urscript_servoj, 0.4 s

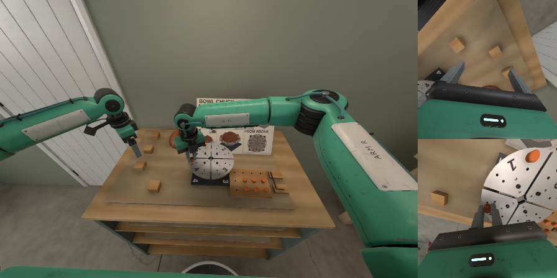R joints 97 6 -100 91 -83 80 55, 531 94 143, 0 1 -100, 48 -88 -1, 17. L joints 90 62 -85 109 91 -95 2, 545 342 186, -1 0 -100, 70 71 0, 104. Torso joints 656. Base. Camera 140 5 604, 75 3 -66, 3 -100 0
servoj([1.6954, 0.1016, -1.7494, 1.5848, -1.4491, 1.3941, 0.9618]) # right
rq_move(216) # right
servoj([1.5640, 1.0846, -1.4783, 1.8987, 1.5951, -1.6576, 0.0393]) # left
rq_move(13) # left
set_torso([0.656])
set_base([0.000, 0.000, 0.0000])

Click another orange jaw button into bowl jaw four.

servoj([1.6684, 0.0954, -1.7696, 1.5788, -1.4753, 1.3709, 0.9644]) # right
rq_move(255) # right
set_base([0.000, 0.000, 0.0001])
